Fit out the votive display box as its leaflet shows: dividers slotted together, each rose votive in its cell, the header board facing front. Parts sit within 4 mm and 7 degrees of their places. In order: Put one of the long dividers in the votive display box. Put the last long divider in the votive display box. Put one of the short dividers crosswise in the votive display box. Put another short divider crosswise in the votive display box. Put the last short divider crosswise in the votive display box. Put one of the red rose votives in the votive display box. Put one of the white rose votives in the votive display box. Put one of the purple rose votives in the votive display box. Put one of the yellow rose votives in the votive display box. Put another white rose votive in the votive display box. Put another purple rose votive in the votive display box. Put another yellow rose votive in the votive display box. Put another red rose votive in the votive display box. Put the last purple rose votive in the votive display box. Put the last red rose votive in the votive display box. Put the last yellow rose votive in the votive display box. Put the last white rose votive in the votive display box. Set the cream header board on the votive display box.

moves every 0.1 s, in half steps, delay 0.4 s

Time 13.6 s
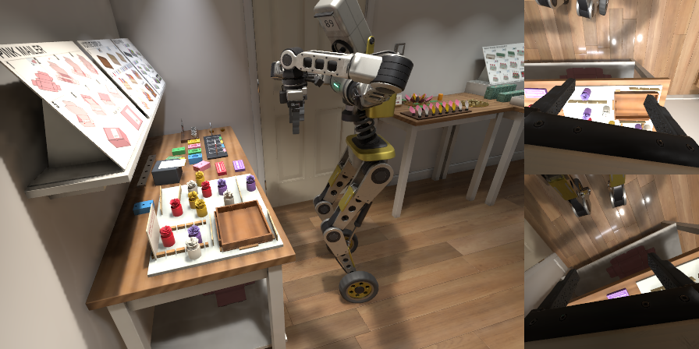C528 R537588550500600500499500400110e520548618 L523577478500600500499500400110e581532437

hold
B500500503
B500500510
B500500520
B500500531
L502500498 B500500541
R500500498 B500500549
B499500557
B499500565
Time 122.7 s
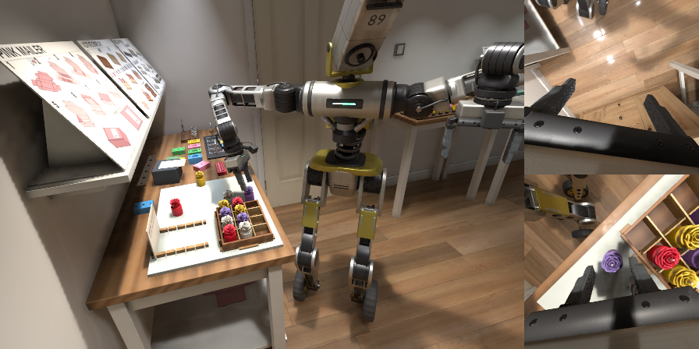C528 R479630476523597493471500404054e453560549 L620577399500600500592500461110e681532437

hold
R500502500
hold
R500500500500500500480
hold
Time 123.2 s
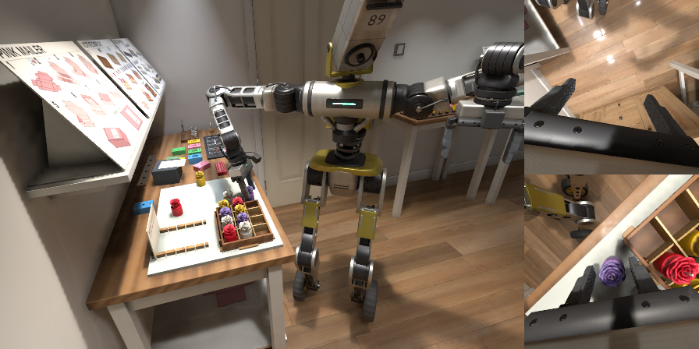C528 R481638475523597493472500404054e451561545 L620577399500600500592500461110e681532437

hold
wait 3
R500480498
R501456492
R505444474
R512448455
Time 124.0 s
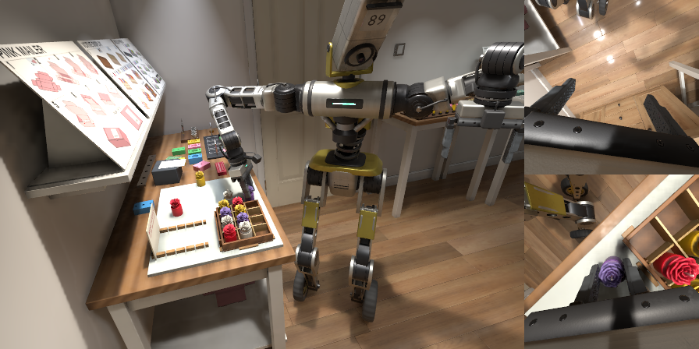C528 R480638475523597493472500404036e451561545 L620577399500600500592500461110e681532437

R517466430
R520486410e473506396
R523500398e479504380
R523502396e489502382
R523504398e498504391
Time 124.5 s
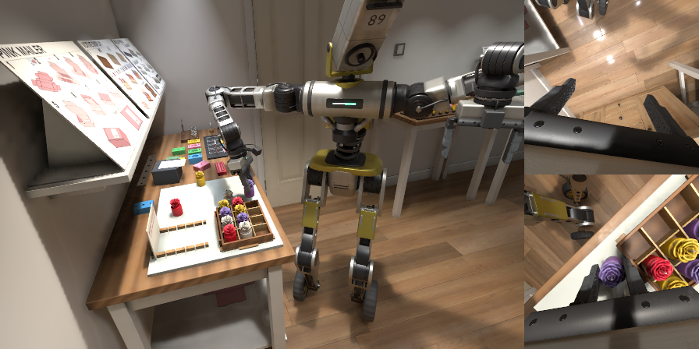C528 R482628470523597493472500404036e450561542 L620577399500600500592500461110e681532437

R523502400e508500392
R523504402e515506399
R522502408e520508410
R518502426e519502430
R511502449e516500450
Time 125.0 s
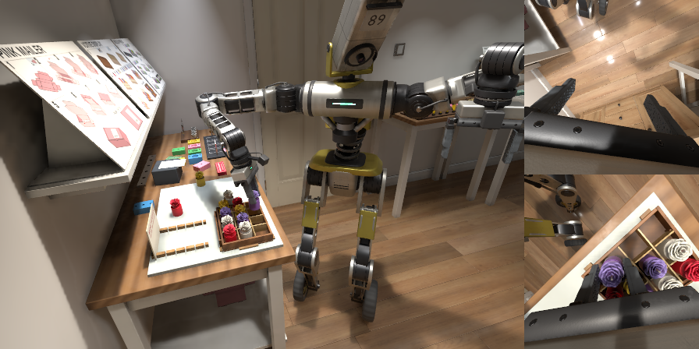C528 R487627445523597494472501404036e446562513 L620577399500600500592500461110e681532437

R505502474e509502475
R501500492
hold
hold
R500518500
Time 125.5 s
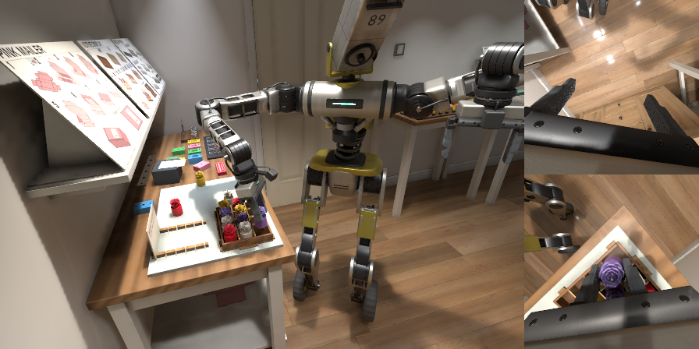C528 R492628423523597494472500404036e450563491 L620577399500600500592500461110e681532437

R500534502500502500500
R500540502
R498534500
R500526500
R500516500
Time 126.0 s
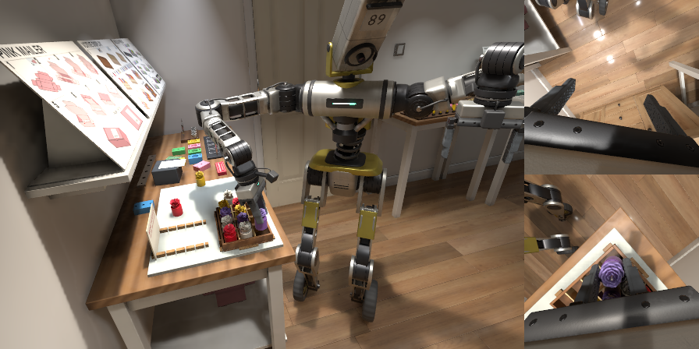C528 R492629422523597493472500404036e450564491 L620577399500600500592500461110e681531437

hold
hold
R500502500500500500511
hold
R500496500
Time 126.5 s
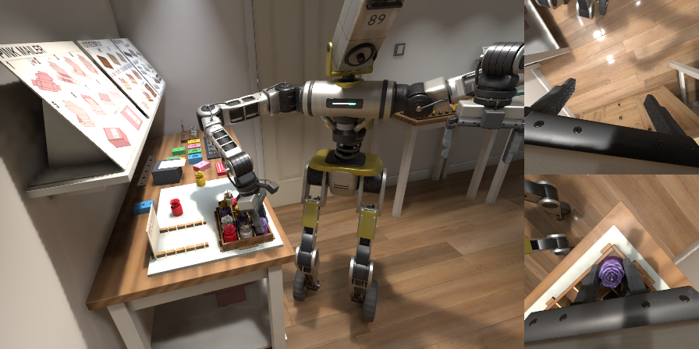C528 R492637422523597493471500404036e451567490 L620577399500600500592500461110e681531437

R500476500
R498454500
R492434503500498502500
R479428509499496506507
R450450526499490510500
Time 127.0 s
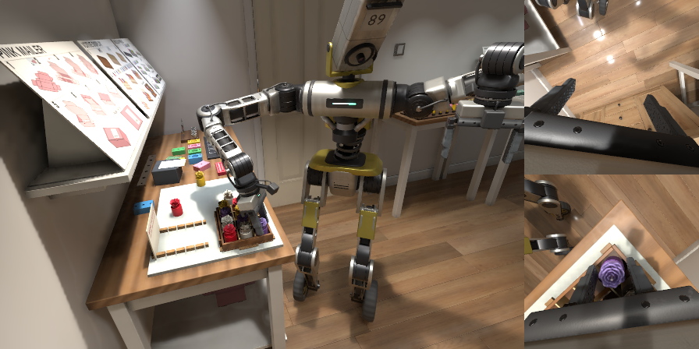C528 R492637422523597493471500404047e451567490 L620577399500600500592500461110e681532437

R420480540498486514500e483482552
R405500548498482516500e484488562
R403506550498482518500e488494563
R401508550500482518500e490498561
R401508550500482518500
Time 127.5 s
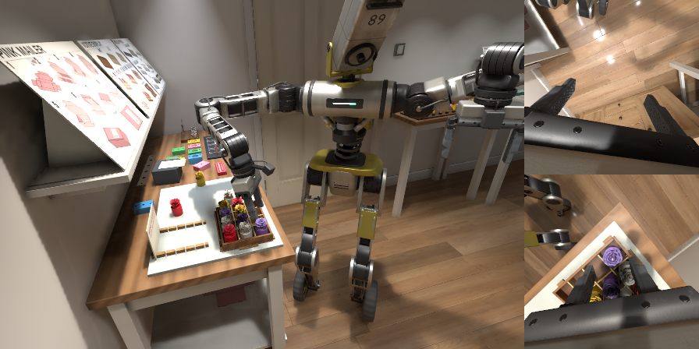C528 R487623425520598493475498403054e449561495 L620577399500600500592500461110e681531437

R401508548499482520500
R403508548499482520500
R403508550502482518500
R401508550502482518500
R401508550504482519500
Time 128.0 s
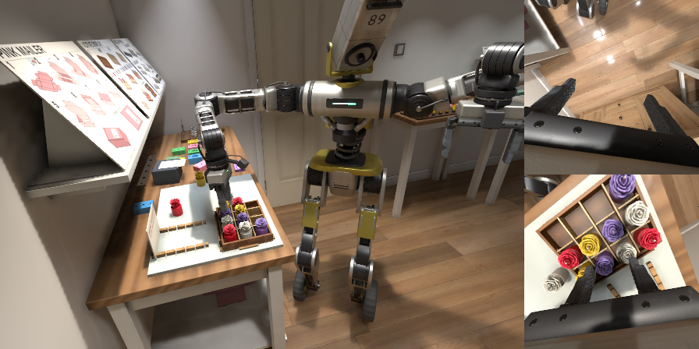C528 R461624438505600493492494401054e446560512 L620577399500600500592500461110e681532437

R403506548504482519500
R405506546504482519500
R412506545502484516500
R429506535502488514500
R449502524503490510500
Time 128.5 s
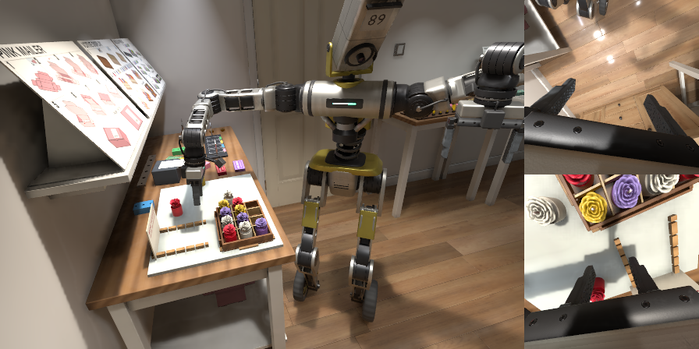C528 R435626451489599494509495401054e446561526 L620577399500600500592500461110e681532437

R474500513
R491500505
hold
hold
hold
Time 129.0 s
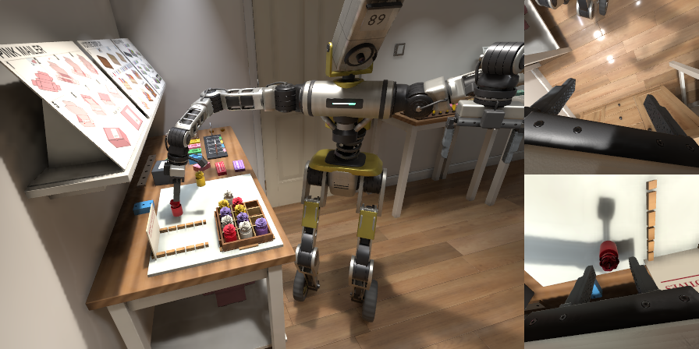C528 R415627462477597494523500403054e447561533 L620577399500600500592500461110e681532437

R498516498
R494530497
R492540497
R490540497
R492538497
R494530499
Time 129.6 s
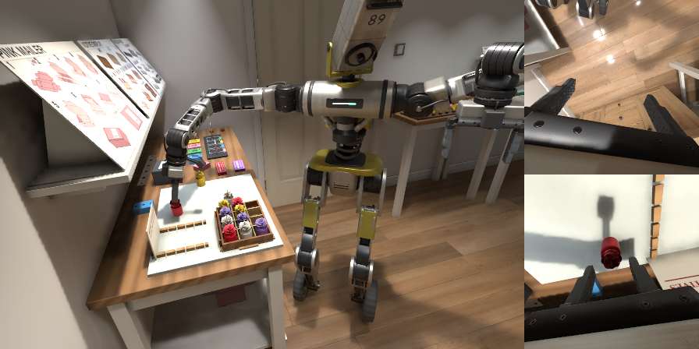C528 R413629462477597495524500403054e447561533 L620577399500600500592500461110e681531437

R496516499e497496494
hold
hold
R500500500500500500480
hold
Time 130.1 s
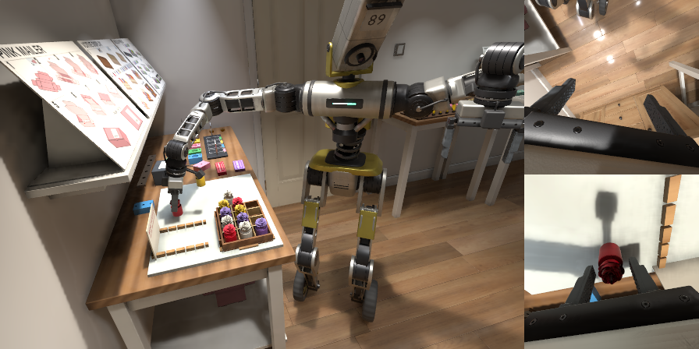C528 R411639461477597495524500403054e447563529 L620577399500600500592500461110e681532437

hold
hold
R500502500
hold
hold
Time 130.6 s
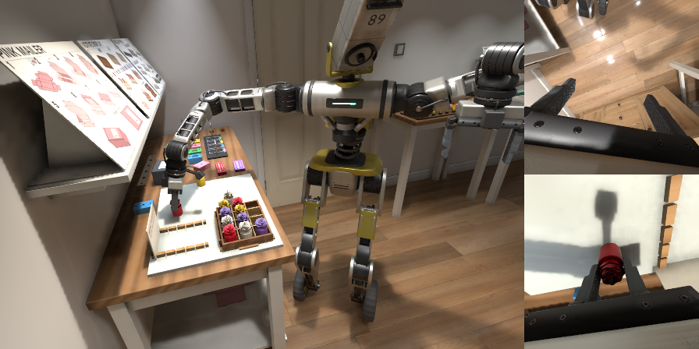C528 R411639461477597494524500403036e446562529 L620577399500600500592500461110e681531437

R502478500
R504454499
R515436496
R529434494
R552438488
R574450485
R593466482
R602476479
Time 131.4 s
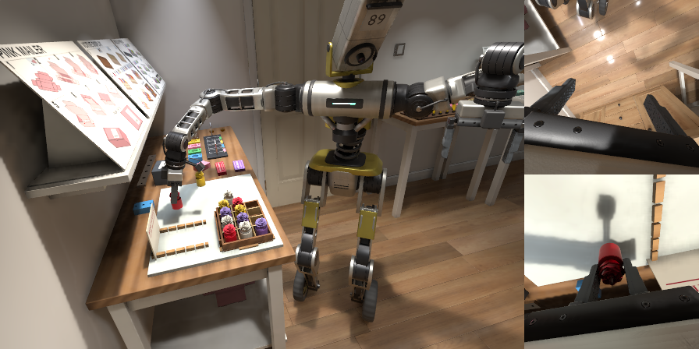C528 R413629461477597494524500403036e447561531 L620577399500600500592500461110e681531437

R606482477500500500500
R606484477
R605484479e495490459 Le500502500
R606482477e494486449
R604482477e496488439
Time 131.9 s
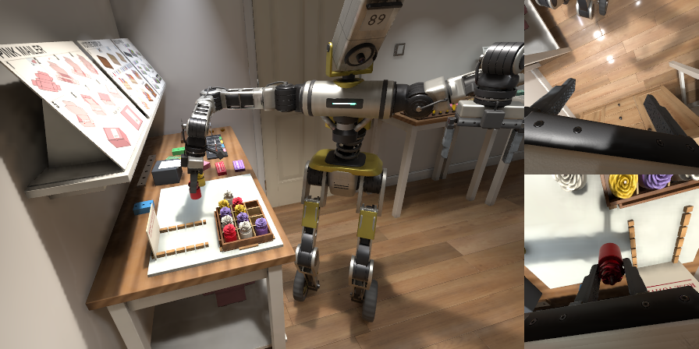C528 R435618456476597494524500403036e447560532 L620577399500600500592500461110e681531437

R605486479e499490431
R603498479
R597512480
R574540485
R548564490
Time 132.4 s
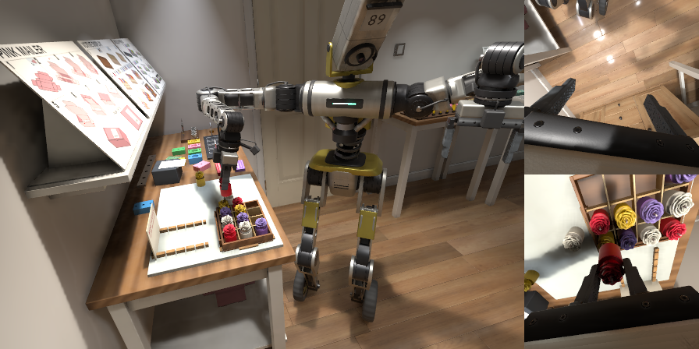C528 R463614450476597494524500403036e445558520 L620577399500600500592500461110e681531437

R523566495
R508552497
R502528500
hold
hold
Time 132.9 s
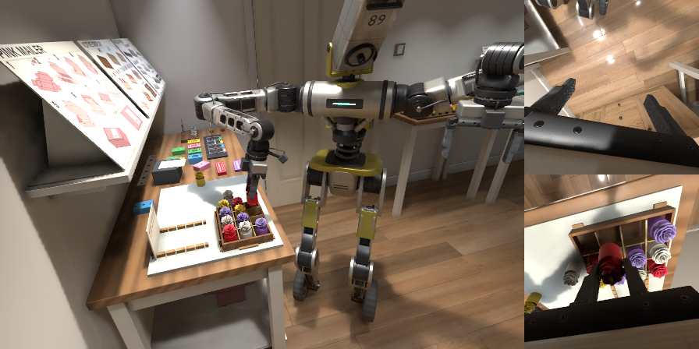C528 R483623446476597495524500403036e447559502 L620577399500600500592500461110e681532437

R498518502
R498536502e500506498
R498542500
R498536498
R500528500
